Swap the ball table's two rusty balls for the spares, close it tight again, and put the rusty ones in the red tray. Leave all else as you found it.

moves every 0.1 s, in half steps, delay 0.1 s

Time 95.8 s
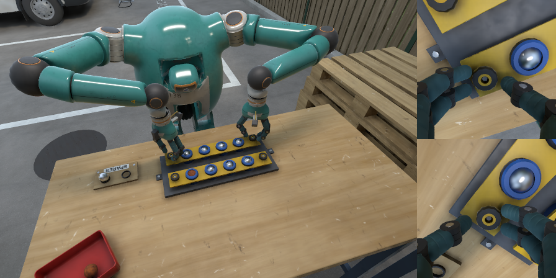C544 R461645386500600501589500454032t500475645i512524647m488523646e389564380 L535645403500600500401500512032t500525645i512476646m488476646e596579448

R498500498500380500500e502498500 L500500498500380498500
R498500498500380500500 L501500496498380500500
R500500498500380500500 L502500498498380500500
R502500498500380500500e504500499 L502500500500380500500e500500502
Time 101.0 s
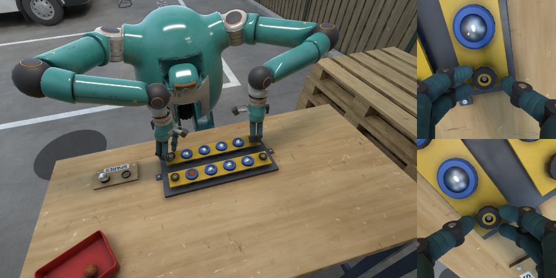C544 R461645386500600500476500403026t500479644i512522646m488521645e390565380 L535645404500600500490500599031t500524645i512477647m488477647e596577448

R498498498500380500500t500497501 L496498497500380500500
R496502499502380500500m500502501 L498502500500380500500e499500496
R498500500502380500500e498498500 L498500498500380500500
R498500498500380500500 L498500498500380500500
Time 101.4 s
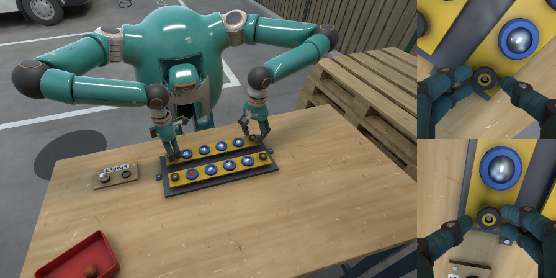C544 R461645386500600501560501420030t500476645i512523646m488523646e389566380 L535645404500600500416500554031t500524645i512476647m488477647e596578448

R498498498500380500500t500499500 L498498498500380500500
R498502500502380500500e500500500 L500502498500380500500
R500500498500380500500 L501500496500382498500
R501500496500380500500 L502500498500380498500
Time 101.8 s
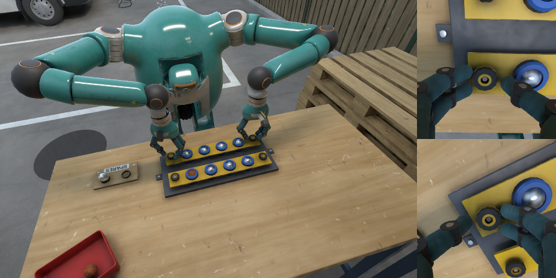C544 R461645386500600500600500497031t500475645i512523646m488523646e389566380 L535645403500600500405500468031t500524645i512476647m488477647e595579448

R500500498502380500500e502498498 L502500498500380500500
R500500498502378500500 L502500498498380500500e502498502
R502500498500378500500 L502500498500380500500
R502500498500380500500 L502498498500380500500
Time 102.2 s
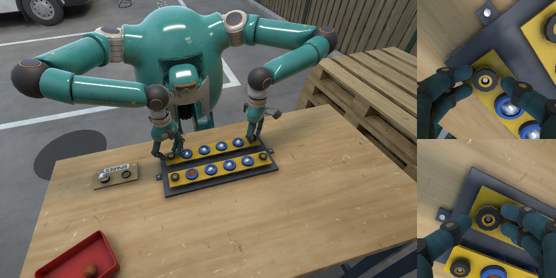C544 R461645385500600500564500577031t500475645i512523646m488523646e389566379 L535645403500600500465500406031t500525645i512476647m488477647e595580448

R502502500500380500500 L502502500500380500500
R502500498500380500500e502498498 L502502500500380500500
R502502500500380500500 L502504502500380500500e502500502
R502506500500382500500t500503500i500496500m500497500 L502506502500382500500t500497500i500505500m500504500
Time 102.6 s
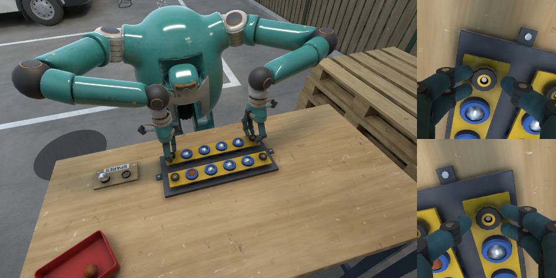C544 R461645385500600500480500598031t500475645i512523646m488523646e389566379 L536645403500600500552500414031t500525645i512476647m488477647e596581448

R502508502500386500500t500504500i500495500m500496500 L502506500500386500500t500496500m500505500
R502510502502396500500t500504500 L500508502500398500500i500505500
R502504500500436500500t500504500i500496500m500496500 L500504500500436500500t500496501i500501500m500499500
R502500500500478500500t500512496i500490497m500491498 L502502500t500493498i500507498m500507498
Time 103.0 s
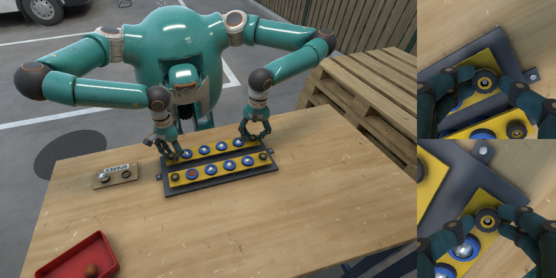C544 R462647385500600500417500555024t500479645i512520647m488520646e389568379 L536646403500600500597500475024t500521645i512480647m488480647e596582449

R500500500t500524489i500480492m500482493 Lt500482492i500516494m500516494
Rt500526487i500478491m500481492 Lt500476487i500522490m500522491
R500500500500508500500t500523489i500480492m500482493 L500500498500508498500t500481491i500518493m500517494
R500500500498550500500t500521491i500481493m500484494e502494500 L500500498500548500500t500481491i500518493m500518493
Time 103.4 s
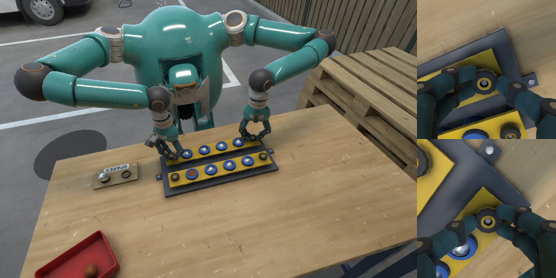C544 R462647385500600500415500552019t500481644i512518646m488518646e390568379 L536647403500600500598500479019t500518644i512482646m488481646e596583449

R498500498498594500500 L500500498500592500500t500480491i500519493
R498500498500614500500i500482493 L498500498500614500500m500518494
R498500498500618500500e500498500 L498500498500620500500e499490496
R498500500500620500500 L498500500500620500500
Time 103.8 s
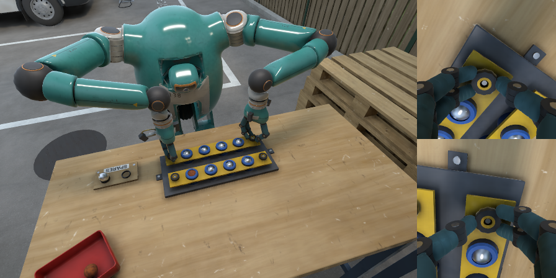C544 R461647385500600500467500594019t500481644i512518646m488518646e390568379 L536647403500600500563500422019t500518644i512482646m488481646e596582448

R498500500498620500500 L498500500500618500500
R498500500498620500500 L498500500500618500500
R498500502500620500500e498498502 L498500502500620500500t500481492i500517494m500516494
R498500502500620500500t500520492i500483494m500485495 L498500502500620500500
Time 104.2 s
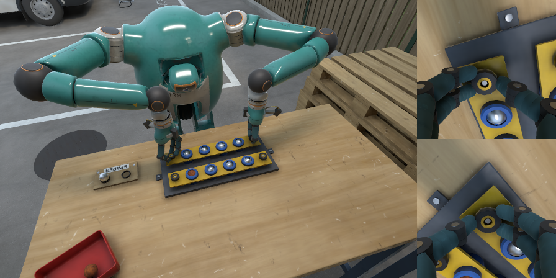C544 R461647385500600500552500585019t500481644i512518646m488518646e389568379 L535647403500600500480500402019t500518644i512482646m488481646e595581448

R498500502500620500500 L498500502500618500500
R497500504498620500500 L498500502500618500500t500482492i500516494e500490498
R497500504498618500500e500496500 L499500504500620500500t500483493i500515495m500515495
R499500504500618500500t500518492i500484494m500486495 L499500504500620502500m500514495
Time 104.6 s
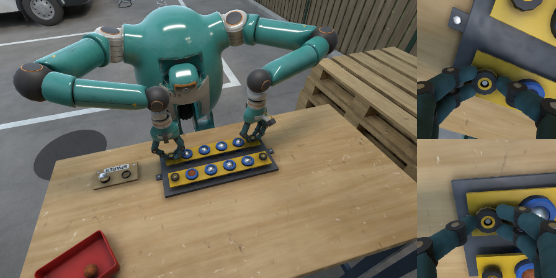C544 R461647385500600500599500513020t500481645i512518646m488518646e389568379 L535647403500600500411500454020t500519645i512482646m488482646e595580447

R499500504500620500500t500517493 L499500504500618502500
R501500504500620500500t500516493i500485494m500487495 L501500504500618500500
R501500504500618500500i500485495e502498498 L501500504500618500500t500484494i500514495
R502500502500618500500t500516494 L501500504500618500500m500513496
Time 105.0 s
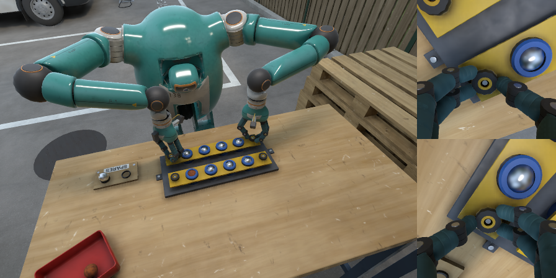C544 R461647386500600500572500431020t500481645i512518646m488518646e389569379 L535647403500600500408500539020t500519645i512482646m488482646e595579448

R502500502500620500500 L501500504500620500500e500490500
R504500503500620500500 L502500502500620500500
R504500503498620500500 L504500503502620500500
R504500501498620500500e502498500 L504500503502618500500t500486494i500513496m500512496
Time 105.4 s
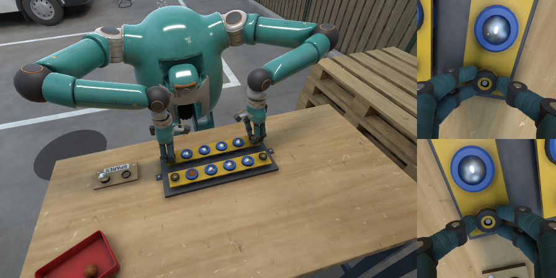C544 R461647386500600500492500400020t500481645i512518646m488518646e389569379 L535647403500600500473500596020t500519645i512482646m488481646e596577448

R504500501500618500500t500511496i500490497m500491497 L504500501500618500500t500489496i500510497m500509497
R502500500500620500500t500504499i500496499m500497499 L504502501500620500500t500496499i500504499m500503499
R502500500498612500500t500499500i500501500m500501500 L504502501500610500500t500501500i500499500m500499500
R502500500500570500500t500498500i500502500m500502500e502498498 L502500500500570500500t500502500i500498500m500498500
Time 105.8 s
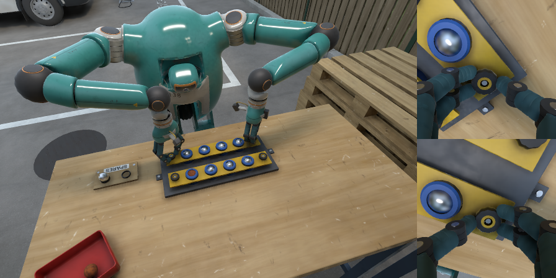C544 R461647386500600500418500443021t500480645i512519647m488519646e389569379 L536647404500600500557500582021t500519645i512481647m488480647e596577448

R502500500500524500500t500497500i500503500m500503500 Lt500504500i500497500m500497500
R500500500500504500500t500497500i500503500m500503500 Lm500497500
hold
R500500500500492500500m500501500 L500500500500492500500
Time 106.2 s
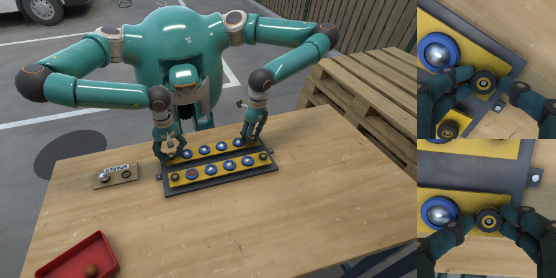C544 R462647386500600500408500461028t500477645i512523647m488522646e389569379 L536647404500600500572500569028t500523645i512478647m488477647e596577448

R500496500500450500500t500499500m500501500 L500496500500452500500i500499500e498492498
R500492500500406500500t500499500 L500492500500406498500t500501500
R498490500500386500500t500499500 L498490500498384498500i500499500
R498492502500382500500t500499500m500501500e497490504 L496492499498382500500
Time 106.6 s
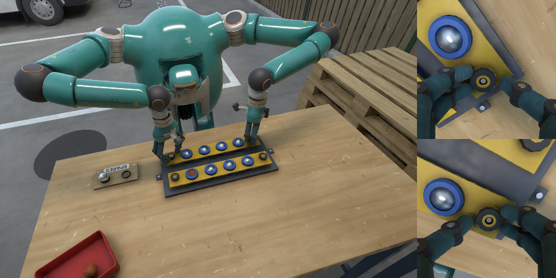C544 R462646386500600500435500424030t500476645i512523647m488523646e389569379 L536646404500600500533500594030t500524645i512477647m488476647e596576448

R498496502502382500500e500492502 L498496500500382500500
R498498500502380500500 L498500500500380500500t500501501
R498502500502380500500 L498502500500380500500
R498500498500380500500e500496502 L498498498500380500500t500501500e500500500
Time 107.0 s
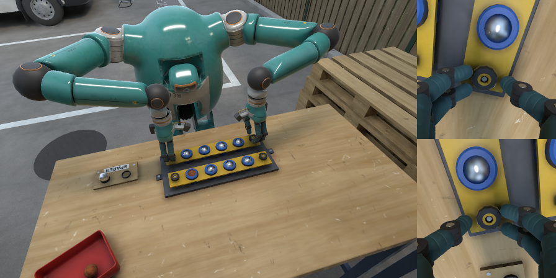C544 R461645386500600501518500402031t500475645i512523647m488524646e389568379 L535645404500600500448500585031t500525646i512477647m488476647e595577448

R498500498500382500500 L498500498500380500500
R498500498500382500500 L498500498500382500500
R498502500502380500500 L498502498500382500500
R498500498502380500500e500496500 L500500498498382500500e500500500
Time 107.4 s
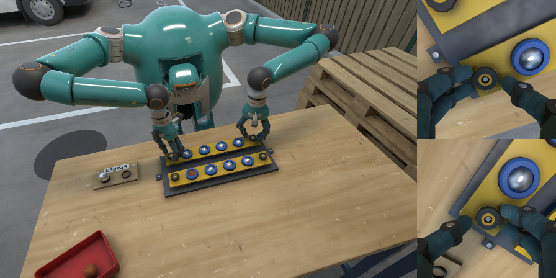C544 R461645386500600500588500452031t500475645i512523647m488524646e388568380 L535645403500600501401500513032t500525645i512477647m488476647e595578447

R498500498500380500500 L500500498498380500500
R500500498500382500500 L502500498500380500500
R502500498500382500500 L500500498500380500500
R502500498500380500500e504496499 L502500498500382500500e500500500
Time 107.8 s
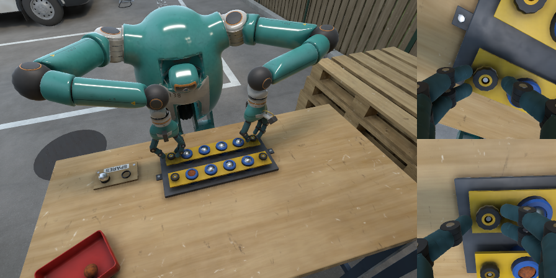C544 R461645385500600500593500538031t500475645i512523647m488524646e388568380 L535645403500600500427500431032t500525645i512477647m488476647e595578448

R500500498500380500500 L502500498500382500500
R502500498500380500500 L502500500500380500500
R502500498500380502500 L502500500500380500500
R502500500500380502500e504496499 L502500500500380500500e500500502
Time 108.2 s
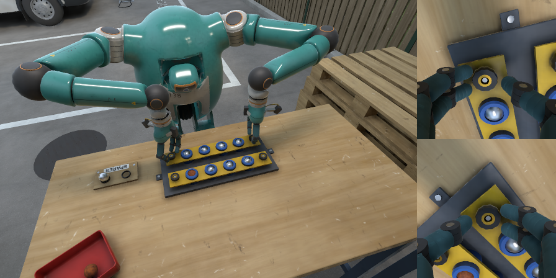C544 R461645385500600500528500596031t500475645i512523647m488524646e389568379 L535645403500600500507500400032t500525645i512477647m488476647e596579448

R502500500502382500500 L502500500500382500500
R502500500502382500500 L502500500500382500500
R502504502500380500500e502500498 L502504502500380500500
R502506502500384500500t500504500i500495499m500496500 L502506502500384500500t500496500i500505500m500505500
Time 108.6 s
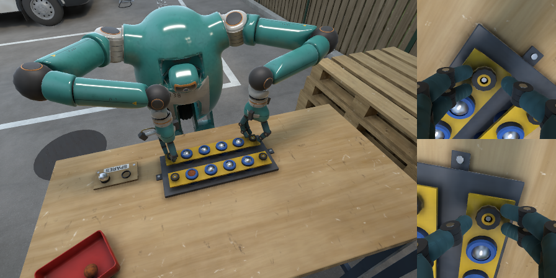C544 R461646385500600500444500583031t500475645i512523647m488524646e389568379 L536645403500600500582500443032t500525645i512477647m488476647e596580448

R502508500500410500500i500494499m500495500 L502508502500410500500t500495500i500506500e500502500
R502506500500442500500t500504500i500494500 L500506500500442500500i500506500m500505500
R500504500500470500500t500504500i500500501m500495500 L500504500500470500500t500495500i500501499m500500499
Rt500501500i500499500m500500501 Lt500499500i500502499m500502499
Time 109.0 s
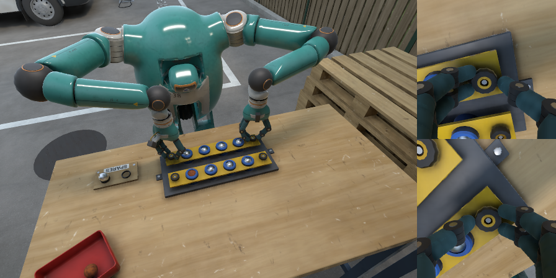C544 R462647385500600499407500538024t500479645i512521647m488520646e390568379 L536646403500600500600500497024t500521645i512481647m488479647e596581449

Rt500514495i500489496m500491497 Lt500487495i500512496m500512496
Rt500525488i500478491m500481492 Lt500474487i500523491m500523491
R500502500500508500500t500534480i500470486m500472487 L500502498500508500500t500466480i500530486m500530486
R500500498500546500500t500528485i500475489m500477490 L502500498500546500500m500529487
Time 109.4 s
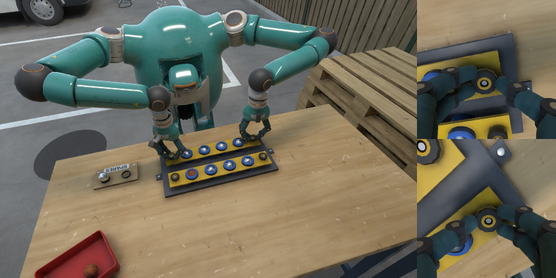C544 R462647385500600500407500537020t500481645i512519646m488518646e390568379 L536647403500600500600500499020t500518645i512482646m488481646e596581449

R498500498500586500500t500528485 L500500498500586500500
R498500498500604500500t500529484i500474488m500477490e500496502 L500500498500604498500
R496500497498608500500m500478490 L500500498500608498500t500470484i500527488m500526489
R496500499498608500500m500477490 L498500498500610500500t500475488i500523491m500522492
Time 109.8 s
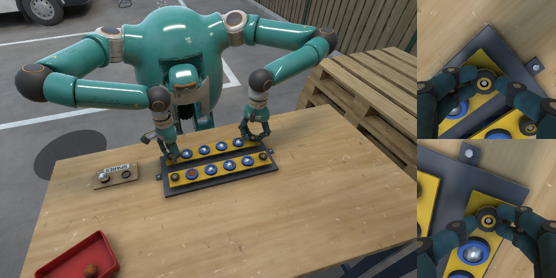C544 R462647385500600500446500584019t500482644i512519646m488517646e390569379 L536647403500600500580500441019t500518644i512483646m488481646e596581448

R496500499500608500500t500526486i500477490m500480491 L498500498500610500500i500522491
R496500499500610500500t500529484i500474489m500477490e498498500 L498500500500610500500t500477489i500521491m500520492e498490498
R496500501500610500500t500532481i500472486m500475488 L498500500500608500500
R498500502500608500500i500472487 L498500500500610500500
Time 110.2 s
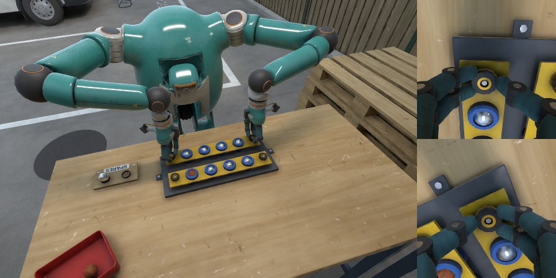C544 R461647385500600500524500597019t500482644i512519646m488517646e389569379 L536647403500600500512500401019t500518644i512483646m488481646e595580448

R497500504500608500500 L498500502500610500500
R497500504498608500500e498498500 L498500502500608502500
R497500504498608500500 L500500502500608502500
R499500504500610500500 L499500504498610500500e500492500
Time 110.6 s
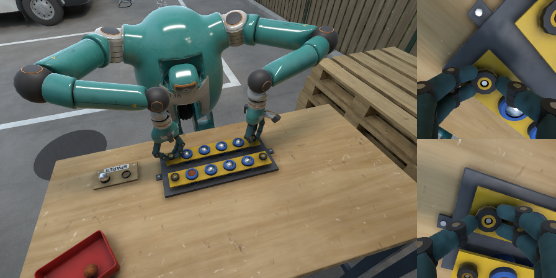C544 R461647385500600500586500550019t500482644i512519646m488517645e389569379 L535647403500600501436500423019t500518644i512483646m488481646e595579447

R499500504500610500500 L499500504498610500500t500475488i500522491m500521492
R499500504500608500500 L499500504500610500500t500471485i500524489m500524490
R501500504500608500500e502498500 L501500504502610500500t500468482i500527487m500526488
R501500504500608500500 L501500504500610500500t500467481i500528487m500527488
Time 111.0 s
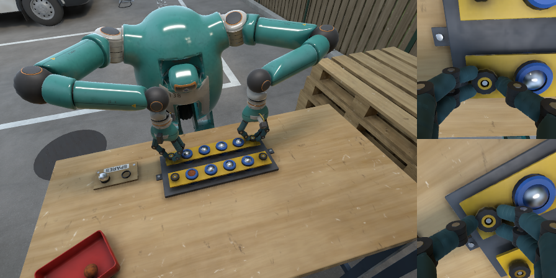C544 R461647385500600500596500472019t500482644i512519646m488517645e388570379 L535647403500600500400500494019t500518644i512483646m488482646e595578447

R503500505500608500500 L501500504500610500500
R503500505500610500500 L501500504500610500500
R504500503500610500500e504500499 L504500503502608500500e502490502
R504500503500608500500 L504500503502608500500
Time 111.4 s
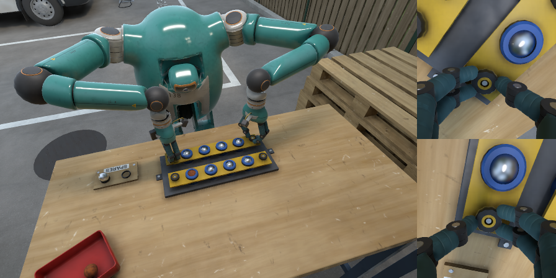C544 R461647386500600500545500411019t500482644i512519646m488517645e388570379 L535647403500600500428500569019t500518644i512483646m488482646e595578447

R504500501500606500500 L504500503500606500500
R504500501500594500500 L504500503500596500500
R504500501500578500500 L504500503502578500500
R502500500500546500500 L504500501502546500500
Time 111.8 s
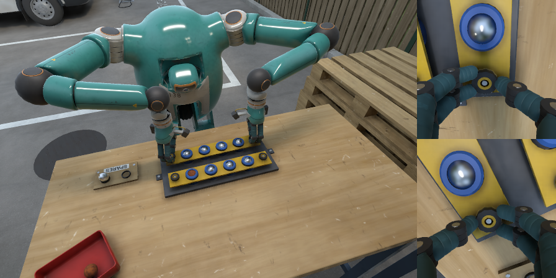C544 R461647386501600500475500403019t500482644i512519646m488518646e388571379 L535647404500600500493500600019t500518644i512483646m488482646e595577448

hold
hold
L502500500500500500500
R500500500500506500500e504492501 L502500500500506500500
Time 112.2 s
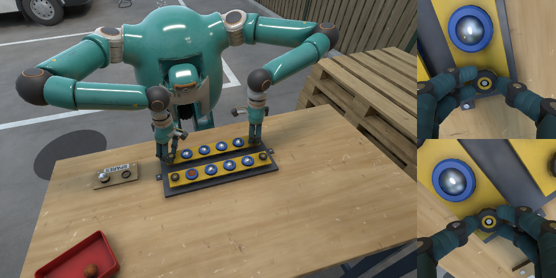C544 R461647386501600500462500407019t500483644i512519646m488518646e388571379 L535647404500600500506500600019t500518644i512483646m488482646e595577448

R500500500500532500500 L504500501500530500500
R502500498500554500500 L504500501500552500500
R502500498500542500500t500531483m500474488 L504500501500540498500
hold
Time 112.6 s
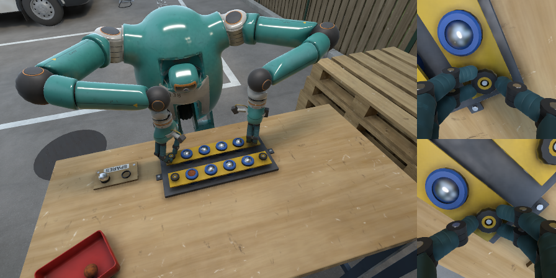C544 R462647386500600500441500419018t500483644i512518646m488518646e389571379 L535647404500600499529501596019t500518644i512482646m488482646e596577448

R500500500 L502500500502504500500
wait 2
R500498500t500524488i500479491m500479492 Lt500475488i500522491m500520492
Rt500509497i500492498m500493498 L502498500t500491497i500508498m500507498
R500498500t500499500i500501500m500501500 Lt500501500i500499500m500499500
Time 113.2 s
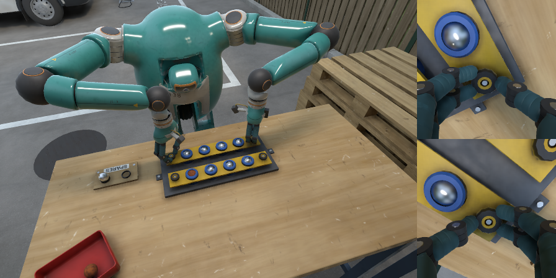C544 R462647386500600500439500421019t500482644i512518646m488518646e389571379 L535647404500600500532500595019t500518644i512482646m488482646e595577448

R500496500t500498500i500502500m500502500 L502498502t500502500i500498500m500498500
R500490502t500497500i500503500m500502500 L502492502t500503500i500498500m500497500
R500482500t500497500i500503500m500502500 L500482500t500504500i500498500m500497500
R500470498500502500500t500498500 L501470496t500502500i500498499m500497499e498478500
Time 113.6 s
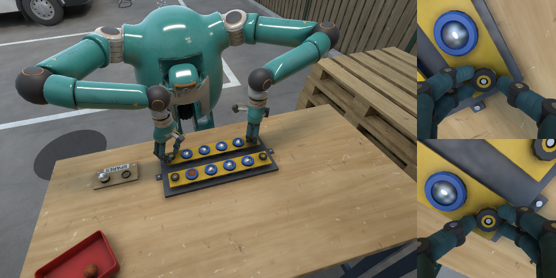C544 R462646386500600500439500421024t500479644i512521646m488521646e389570379 L536646404500600500532500595025t500520645i512478647m488479647e596576448

R502464490500506500500t500498500i500503500m500502500 L502464490t500502500i500497499
R509474467500526500500t500497501m500502500 L509474469500502500500t500502500m500498500
R514490444500548500500i500502500m500502500 L513490446500504500500i500498500
R518498422500566500500m500502500 L518500422500506500500t500502501m500499501
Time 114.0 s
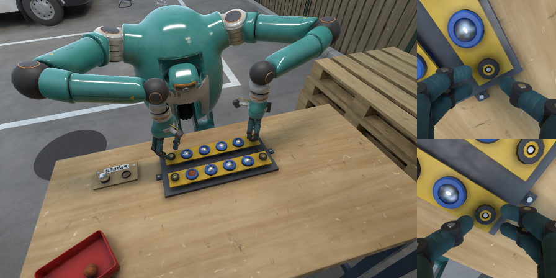C544 R462640383501600499432500427030t500477645i512524646m488523646e388567380 L537640401500600500533500594030t500524645i512476646m488476646e595572448

R522500413500572500500e528502492 L521500410498506500500
R520502426500560500500t500499500e528500494 L518500426498504500500
R512502451500542500500 L514502452500504498500t500501500
R505498475498522500500 L507500477
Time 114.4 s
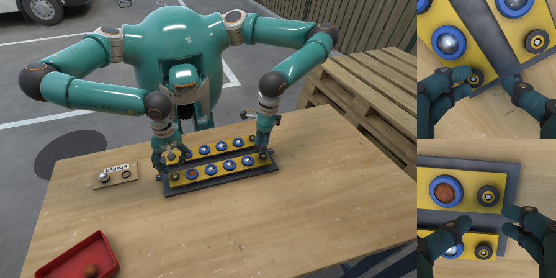C544 R466640366500600501406500467033t500475645i512525646m488525646e394568378 L540640384500600500536500593033t500526646i512475646m488475647e591575440

L501502494
hold
hold
R502512500500514500500 L500510500498516502500
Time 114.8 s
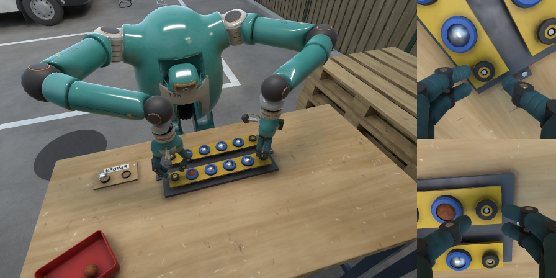C544 R467640363500600500403500476033t500474645i512525646m488525646e395568378 L541640381501600501538499593034t500526645i512475646m488475647e589575438

R504526501500526500500 L502520500498532502500
R502534500500520500500 L502530500500530500500
R500534500500510500500t500504500i500496500m500496500 L500532498500518500500t500496500i500504500m500504500
R500522502t500505500i500495500 L500522500500508500500t500495500m500505500
